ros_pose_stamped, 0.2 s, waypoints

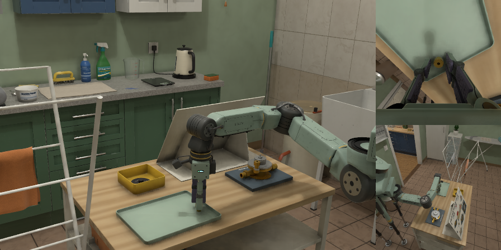R 679 152 41, 0 0 -100, 54 -84 0, 34. Base. Camera 95 1178 681, 50 -81 -31, -85 -53 3
pose: {position: {x: 0.6789, y: 0.1515, z: 0.0406}, orientation: {x: -0.959, y: -0.282, z: 0.001, w: 0.000}}
gripper: {position: 0.0340}
base: {forward: 0.0000, left: 0.0000, turn_left: 0.000}

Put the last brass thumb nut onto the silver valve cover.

pose: {position: {x: 0.6788, y: 0.1515, z: 0.0406}, orientation: {x: -0.959, y: -0.282, z: 0.001, w: 0.000}}
gripper: {position: 0.0171}
base: {forward: 0.0001, left: 0.0000, turn_left: 0.000}
